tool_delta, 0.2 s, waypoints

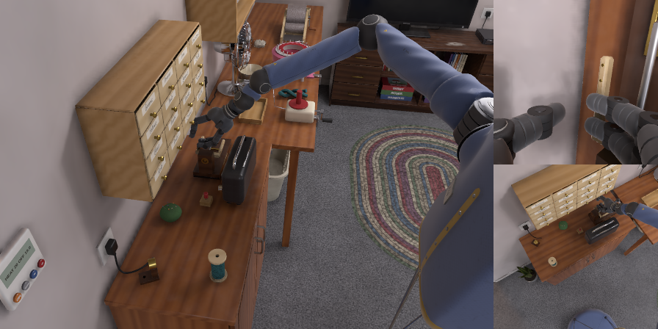R -195 935 1311, -72 70 5, 69 72 -11, 23, tips 0 -24 176, 15 21 178, -15 22 178. Camera 1074, 0 63 77, 100 0 0

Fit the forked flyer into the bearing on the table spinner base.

R499500502500499500501t500499500i500501501m500500500
